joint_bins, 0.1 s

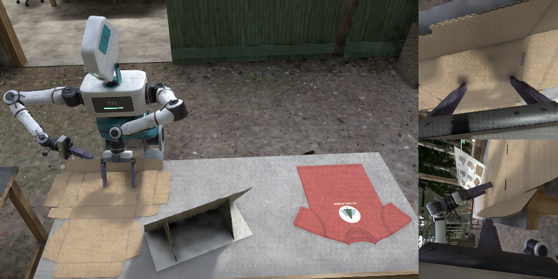R joints 80 93 -112 135 -9 26 -22, 329 -126 843, 29 92 -24, -7 -23 -97, 0. L joints 109 24 -109 113 -110 71 -90, 503 51 819, 51 -4 -86, 9 100 0, 128. Torso joints 210. Base. Camera 1574 484 2045, -75 1 -66, 3 100 -2

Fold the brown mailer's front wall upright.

126 124 122 131 147 119 106 0 128 128 128 128 128 128 128 255 128 128 128 128
